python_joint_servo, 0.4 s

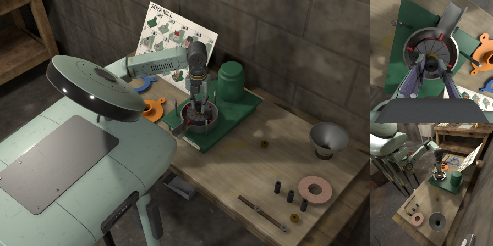R joints -71 106 70 116 67 100 -68, 623 65 164, 0 0 -100, -32 95 0, 27. Torso joints 588. Base. Camera -303 -647 1285, 53 45 -72, 61 -79 -5
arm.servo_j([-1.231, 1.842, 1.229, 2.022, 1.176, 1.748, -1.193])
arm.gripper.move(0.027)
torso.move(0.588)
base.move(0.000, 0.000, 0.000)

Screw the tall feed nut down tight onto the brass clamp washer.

arm.servo_j([-1.229, 1.832, 1.225, 2.024, 1.181, 1.757, -0.241])
arm.gripper.move(0.000)
